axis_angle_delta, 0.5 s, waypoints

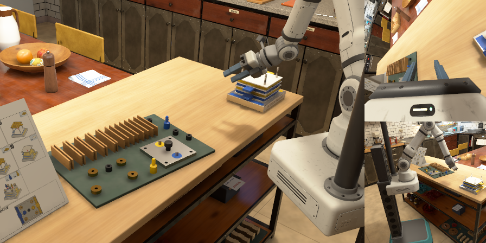R 590 99 172, 49 64 -60, 27 -76 -59, 46. Base. Camera -692 854 775, 80 -36 -48, -38 -92 5

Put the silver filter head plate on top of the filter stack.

position: -8.6 17.0 -4.8; rotation: -0.97 0.19 0.14 30.3
base: 0.0 0.0 0.0
